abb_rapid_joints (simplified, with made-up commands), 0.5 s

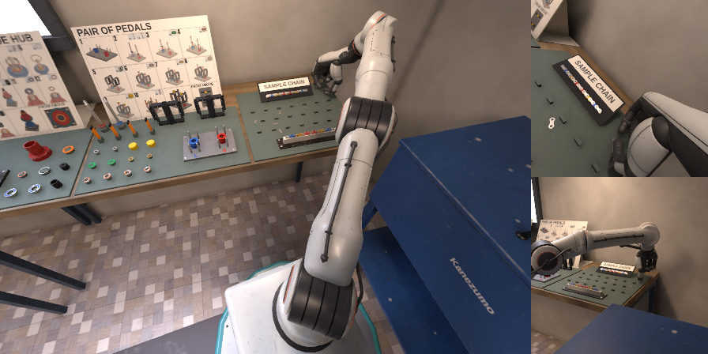R joints 41 53 36 9 84 -82, 734 -418 5, 2 6 -100, 97 22 3, 3, tips 24 49 155, 25 85 157, 9 62 105, -14 57 94, -31 56 84. Torso joints 251. Base. Camera 13 108 510, 59 -21 -78, -36 -93 -1
MoveAbsJ [40.7,52.9,35.8,9.3,83.8,-82.4], v10, fine, tool0;
g_MoveTo 3.3;
Set_thumb [24.2,48.8,154.6];
Set_index [25.5,84.6,156.6];
Set_middle [9.2,62.2,105.1];
Set_ring [-14.1,57.2,93.8];
Set_little [-30.5,55.5,84.3];
Set_torso [250.8];
Set_base [0.0,0.0,0.0];

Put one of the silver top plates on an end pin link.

MoveAbsJ [40.7,52.5,37.8,10.2,82.2,-82.8], v20, fine, tool0;
g_MoveTo 0.5;
Set_thumb [24.3,52.1,154.2];
Set_index [25.5,82.6,156.4];
Set_middle [9.1,61.8,104.8];
Set_ring [-14.5,57.3,93.1];
Set_little [-30.2,55.5,84.4];
Set_base [-0.1,-0.1,0.0];
